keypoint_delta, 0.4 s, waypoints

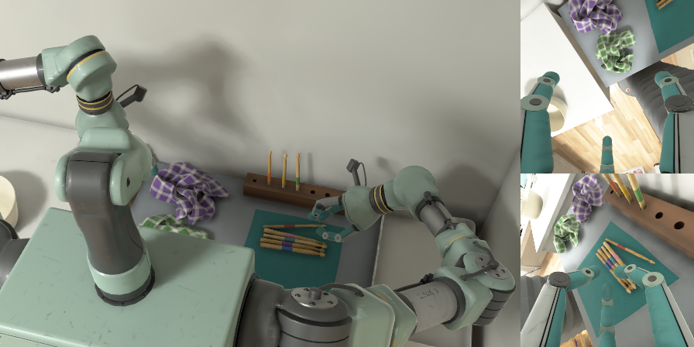R 136 1107 809, -72 67 17, 68 73 -5, 24, tips 0 -20 146, 17 10 146, -17 10 147. L -278 889 787, 0 100 0, 97 0 -24, 142, tips 0 82 147, 71 -41 147, -71 -41 147. Camera 1205, 0 76 65, 100 0 0

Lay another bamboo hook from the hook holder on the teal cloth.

R463431534538552470559532505t500501500i499500500m500500500 L500500500500500500500500500
